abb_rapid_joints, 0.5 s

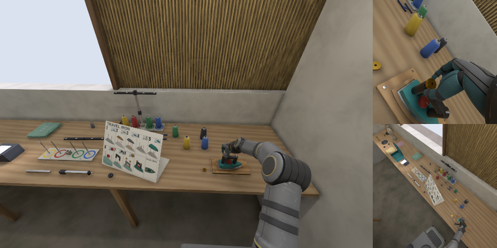R joints 27 50 22 82 7 16 -38, 629 -52 900, 2 0 -100, 97 26 2, 17, tips 12 19 105, 14 60 105, 5 38 58. Torso joints 584. Base. Camera 27 162 1575, 80 3 -59, 4 -100 0
MoveAbsJ [26.6,49.8,22.2,82.5,7.2,16.4,-38.4], vmax, fine, tool0;
g_MoveTo 17.0;
Set_thumb [12.1,19.1,104.7];
Set_index [13.5,59.6,105.5];
Set_middle [5.4,37.7,58.3];
Set_torso [584.2];
Set_base [0.0,0.0,0.0];

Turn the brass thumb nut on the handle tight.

g_MoveTo 0.0;
Set_thumb [5.8,35.9,104.0];
Set_index [22.4,43.1,102.6];
Set_middle [5.4,37.7,57.5];
Set_base [0.0,-0.2,0.0];
